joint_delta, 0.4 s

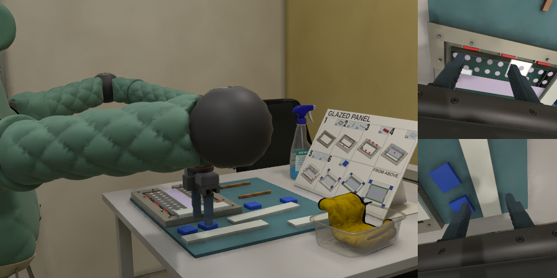R joints 104 47 -107 131 -87 79 -105, 569 -130 69, 0 0 -100, 13 -99 0, 56. L joints 102 52 -103 118 95 -84 -108, 676 212 94, 0 0 -100, 12 -99 0, 70. Torso joints 491. Camera 234 -1225 476, 31 94 -18, 95 -32 -3

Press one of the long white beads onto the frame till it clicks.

R477480498448487493466500
